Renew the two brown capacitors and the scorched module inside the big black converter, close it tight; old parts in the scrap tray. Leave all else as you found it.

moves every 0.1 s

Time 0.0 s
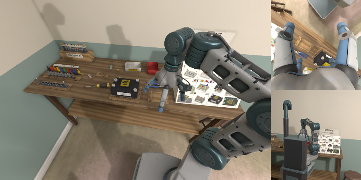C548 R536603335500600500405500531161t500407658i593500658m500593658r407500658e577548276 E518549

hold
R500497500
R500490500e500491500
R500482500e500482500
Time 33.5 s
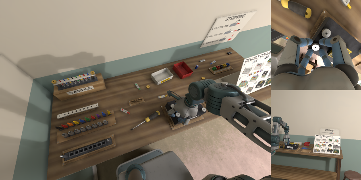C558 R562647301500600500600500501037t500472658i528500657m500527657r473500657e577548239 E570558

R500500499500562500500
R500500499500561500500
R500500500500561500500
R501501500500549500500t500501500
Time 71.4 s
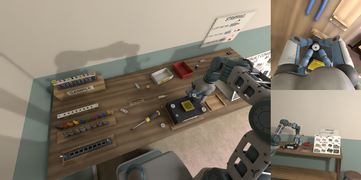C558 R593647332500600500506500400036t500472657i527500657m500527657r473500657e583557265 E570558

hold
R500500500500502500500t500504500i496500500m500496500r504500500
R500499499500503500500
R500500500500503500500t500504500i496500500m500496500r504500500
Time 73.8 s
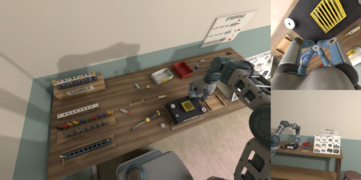C558 R593647332500600500454500589018t500482656i518500657m500518656r482500656e586562263 E570558

R500499499500438500500
R500499499500437500500
R500499499500437499500e501506499
R500499499500438499500
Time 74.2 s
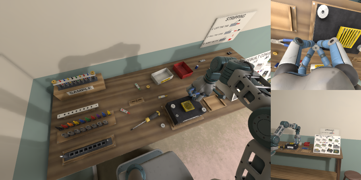C558 R593647332500600500402500519018t500482656i518500657m500518656r482500656e587563263 E570558

R500499499500438500500
R500499500500437500500
R500499500500437500500
R500499500500438500500
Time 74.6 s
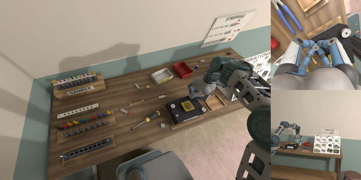C558 R593647332500600500417500444018t500482656i518500657m500518656r482500656e587564263 E570558

R500499500500442500500
R500499500501462500500
hold
hold
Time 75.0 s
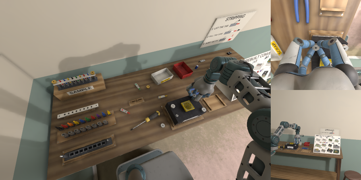C558 R593647332500600500460500408018t500482656i518500657m500518656r482500656e587564262 E570558

Rt500517491i473499484m500474485r526499484
Rt500515492i476499486m500477487r523499486
R500499500500499500500t500508497i487499494m500488494r512499494
R500499500500497500500t500501500i499500500m500499500r501500500
R500499500500510500500t500498500i502500500m500502500r498500500
R500500500500535500500t500496499i504500499m500504499r496500499
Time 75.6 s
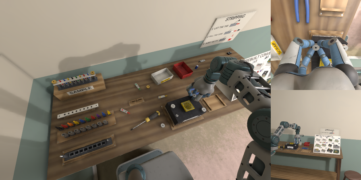C558 R593647332500600500457500410022t500480657i521500658m500520657r480500657e587564262 E570558

R500500500500555500500t500494499i506500499m500506499r494500499
R500500500500562500500t500494500i507500500m500507500r493500500e500501500
R500500499500562500500t500496501i505500501m500505501r495500501
R500500499499562500500i502500501
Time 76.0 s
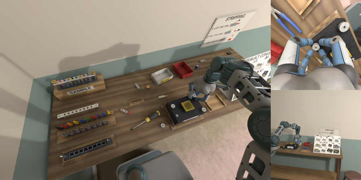C558 R593647332500600500404500471035t500473657i527500657m500527657r473500657e587564262 E570558

R500500500499563500500
R500500500500563500500
R500500500500562500500
R500500500500562500500
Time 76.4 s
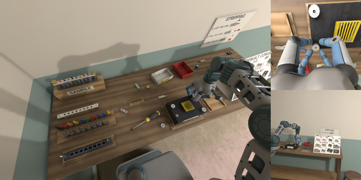C558 R593647332500600500418500557036t500473657i527500658m500527657r473500657e587562263 E570558

R500500500500562500500
R500500500500563500500e500499499
R500500499500563500500
R500500500500562500500
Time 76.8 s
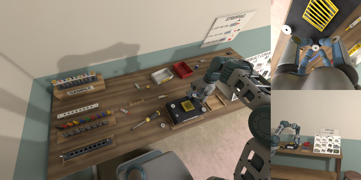C558 R593647332500600500483500598036t500473657i527500658m500527657r473500657e586562263 E570558

R500500500500562500500
R500500500500562500500
R500500500500562500500
R500499500501562500500
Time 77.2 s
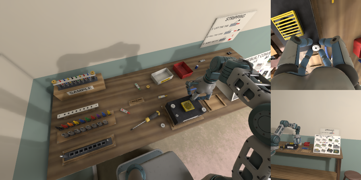C558 R593647332500600500574500567036t500473657i527500658m500527657r473500657e585560264 E570558

R500499500501563500500e500499500
R500500499500563500500
R501500500500562500500
R500500500500562500500
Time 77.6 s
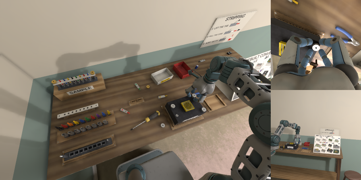C558 R593647332500600500599500484036t500473657i527500658m500527657r473500657e585559264 E570558

R500500500500562500500
R500500499500563500500
R500499500501562500500
R500500500500562500500e500499499
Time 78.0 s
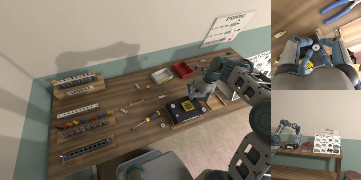C558 R593647332500600500558500419036t500473657i527500658m500527657r473500657e584558265 E570558

R500500500500549500500
R500500500500526500500
hold
hold
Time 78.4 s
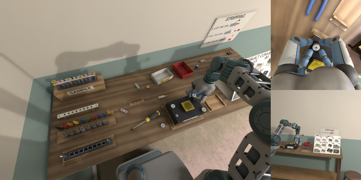C558 R593647332500600500506500400036t500473657i527500658m500527657r473500657e584558265 E570558

hold
R501500499500501500500t500505500i495500500m500496500r504500500
R501500500500503500500
R501500500500503500500t500505500i495500500m500495500r504500500
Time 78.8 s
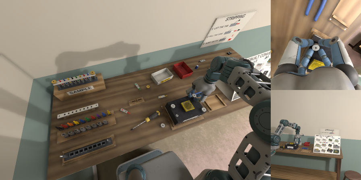C558 R593647332500600500504500400029t500477657i524500658m500524657r476500657e584558265 E570558

Rt500505500i494500500m500495500r505500500
Rt500505500i495500500m500496500
R500499500500496500500t500505500i494500500m500495500r505500500
R500499499500475500500t500499500i499500500m500498500r505500500
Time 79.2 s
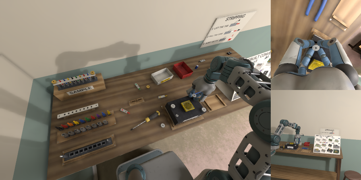C558 R593647332500600500509500400022t500481658i520500659m500521658r479500658e584558265 E570558

R500500499500452500500t500505497i491500495m500492496r508500496
R500500499500440500500t500515492i477500487m500479488r521500488
R500500500500438500500t500523486i466500477m500468479r532500478
R500499500500437500500t500524486i464500476m500467478r534500477
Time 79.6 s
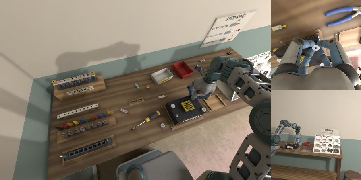C558 R593647332500600500573500432018t500482657i518500657m500519657r481500657e585559264 E570558

R500499500500437500500i465500476m500467478
R500499499500438500500
R500499499500438500500
R500499500500437500500e503505498
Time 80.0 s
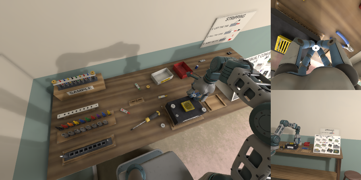C558 R593647332500600500597500525018t500482656i518500657m500519657r481500657e585559264 E570558

R500499500500437500500
R501499500500437501500
R501499500500438500500
R500499500500438500500
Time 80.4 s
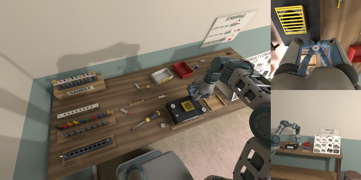C558 R593647332500600500540500591018t500482656i518500657m500519657r482500657e586561263 E570558

R500499500500438500500
R500499500500437500500
R500499500500437500500
R500499500500437500500
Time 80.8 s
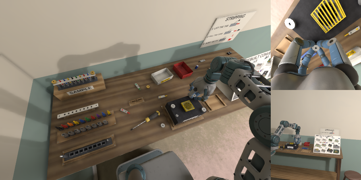C558 R593647332499600500453500588018t500482656i518500657m500519657r482500657e586562263 E570558

R500499500500438500500e502506499
R500499500500438499500
R500499500500438499500
R499499500500437500500
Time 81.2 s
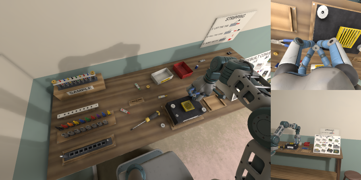C558 R593647332500600500402500519018t500482656i518500657m500519657r482500657e587563263 E570558

R499499500500437500500
R499499500500437500500
R499499500500437500500
R499499500500437500500
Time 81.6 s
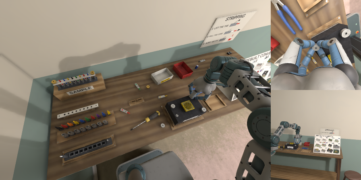C558 R593647332500600499424500435018t500482656i518500657m500519657r482500657e587564263 E570558

R499499500501442500500
R499500500501463500500
R499499500500485500500
hold
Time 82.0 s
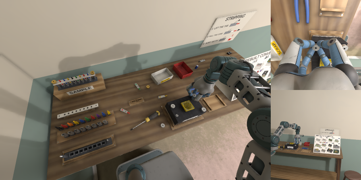C558 R593647332500600500460500408018t500482656i518500657m500519657r482500657e587564263 E570558

hold
hold
R500499500500499500500t500512494i481500489m500482490r518500490
R500499500500501500500t500501500i501500500m500501500r501500500
R500499500501522500500t500498500i502500500m500502500r498500500e501502498
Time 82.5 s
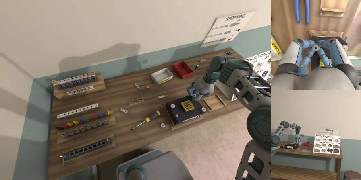C558 R593647332500600499461500408019t500481657i519500657m500520657r481500657e587564263 E570558

R500499499501546500500t500496500i504500500m500504500r496500500
R500500499500559500500t500493500i507500500m500506500r493500500
R500500500499561500500t500492500i508500499m500507500r492500500
R500501500500562500500t500495500i505500500m500504500r495500500
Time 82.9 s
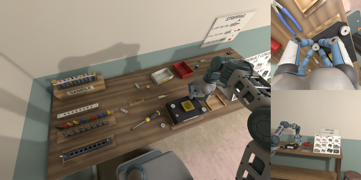C558 R593647332500600500409500459033t500474657i526500658m500526657r475500657e587564263 E570558

R501500499500562500500r498500500
R500500499500561500500
R500499500500561500500
R500500500500561500500e501502500
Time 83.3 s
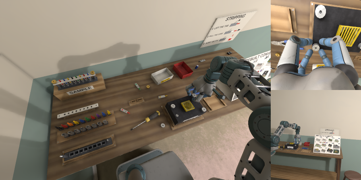C558 R593647332500600500411500545036t500472657i528500658m500527657r472500657e586562263 E570558

R500500500500561500500
R501500499500561501500
R500500500500562501500
R500500500500562500500
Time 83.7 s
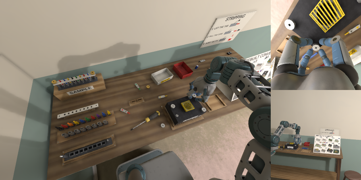C558 R593647332500600500478500598036t500472657i528500658m500527657r472500657e587562263 E570558

R500500500500561500500
R500499500500561500500
R500500500500561500500
R500500500500561500500
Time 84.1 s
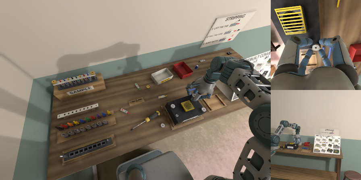C558 R593647332500600500561500579036t500472657i528500658m500527657r472500657e586561263 E570558

R500500500500557500500
R501499500500537500500
R500499500500515500500
R500500499
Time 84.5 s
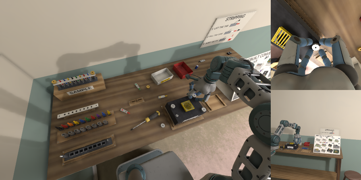C558 R593647332500600500594500535036t500472657i528500658m500527657r472500657e585560264 E570558

hold
hold
R500500500500501500500t500504500i495500500m500496500r504500500
R500500500500503500500
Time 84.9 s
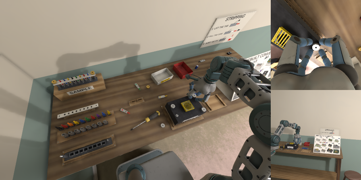C558 R593647332500600500594500535035t500473657i527500658m500527657r473500657e585560264 E570558

Ri495500500r504500501
R500500500t500504500i495500499m500496500r504500500
Ri495500500m500496501r505500500
R500500500500497500500t500504501i495500500r506500500
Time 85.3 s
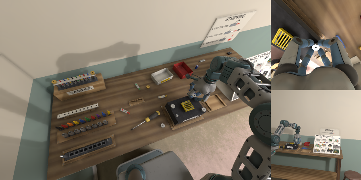C558 R593647332500600500595500533025t500478657i522500657m500522657r478500658e585560264 E570558

R500500500500477500500t500504500i501500500m500495500r505500500
R500500500500454500500t500499500m500494500r500500499
R500500500500442500500t500504498i491500497m500492497r508500497e502505497
R500500500500440500500t500514493i477500489m500479488r521500488
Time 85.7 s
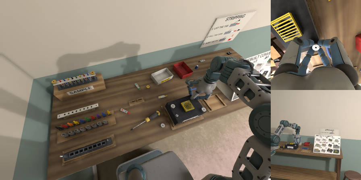C558 R593647332500600500573500569022t500479658i522500658m500519659r480500658e586561264 E570558

R499500499500440500500t500523488i466500480m500468479r533500480
R499500499500440500500t500524486i464500476m500465475r535500476
R500500499500440500500
R500500499499440500500
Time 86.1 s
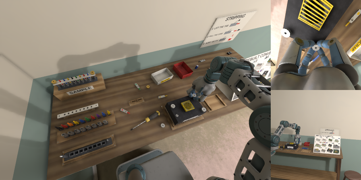C558 R593647332500600501484499599018t500482657i519500657m500518658r482500657e586562263 E570558

R500500499499440500500
R500500499500440500500
R500500499500440500500
R500500499500440500500
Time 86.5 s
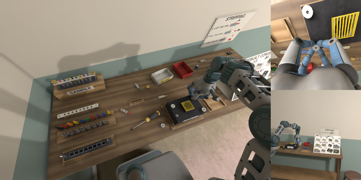C558 R593647332500600500415500552018t500482657i519500657m500518658r482500657e587562263 E570558

R500500499500440500500e502505499
R500500499500440500500
R500500499500440499500
R500500499500440499500
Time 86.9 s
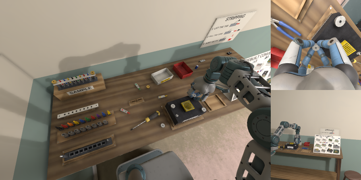C558 R593647332500600500405500469018t500481657i519500657m500518657r482500657e587564263 E570558

R501500500500440500500
R501500500500444500500
R500499500500464500500
R500498500501486500500
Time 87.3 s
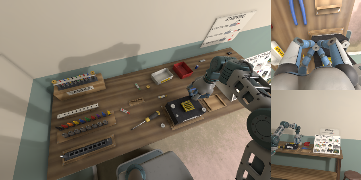C558 R593647332500600499450500413018t500481657i519500657m500518657r482500657e587564263 E570558

R500497500
R500496500500500500500
R500496500t500522487i464500475
R500497500
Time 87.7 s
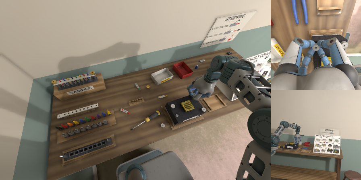C558 R593646332500600500452500412018t500481657i519500657m500518657r482500657e587564262 E570558

hold
hold
hold
R500497500
R500493500500502500500
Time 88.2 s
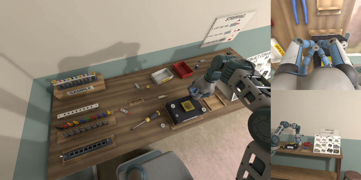C558 R593645332500600500452500412018t500481657i519500657m500518657r482500657e587564262 E570558

R499488502500508500500
R498485504500517500500
R497483508500530500500
R497484510500540500500e498503507
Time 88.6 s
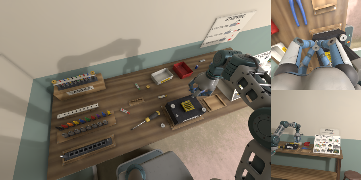C558 R593639334500600500432500426018t500481657i519500657m500518657r482500657e586562263 E570558

R497486511500548500500
R496489512500552500500i464499475m499465475r534499477
R495492514500553500500
R495496514499553500500
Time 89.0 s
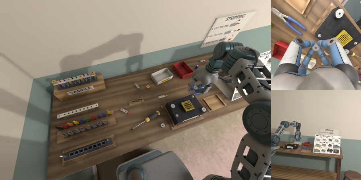C558 R591634339500600500401500489018t500481657i519500657m500518657r482500657e585563267 E570558

R496499513500554500500
R496502512500554500500
R496509512500553500500
R496516512500553500500
